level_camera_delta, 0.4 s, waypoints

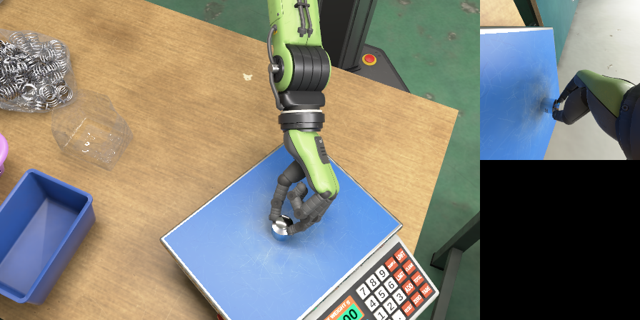R 62 712 279, -52 63 -57, 74 0 -67, 8, tips 15 30 124, 15 61 125, 6 45 63, -10 43 56. Camera 863, -1 88 47, 100 1 0

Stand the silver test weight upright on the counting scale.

R500500501500500500498t500499500i500501500m500500500r500500500
